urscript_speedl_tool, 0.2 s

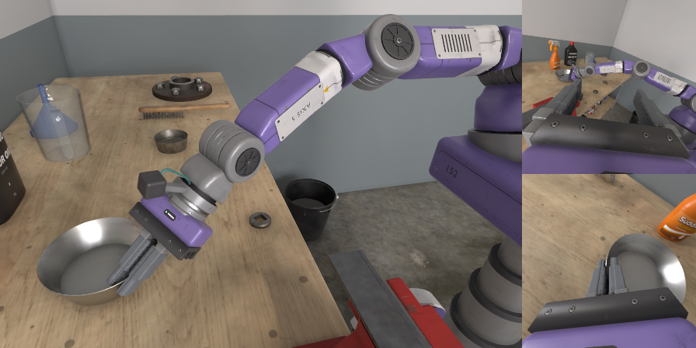R -170 355 293, -61 63 -48, -78 -35 52, 9. L 312 76 158, -69 7 72, 71 -13 69, 94. Camera 389, 1 53 85, 100 -3 0

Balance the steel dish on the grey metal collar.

speedl(in_tool([0.022, 0.010, -0.023, 0.00, 0.00, 0.00]), a=5) # right
rq_move(255) # right
speedl(in_tool([0.000, 0.000, 0.000, 0.00, 0.00, 0.00]), a=5) # left
rq_move(0) # left
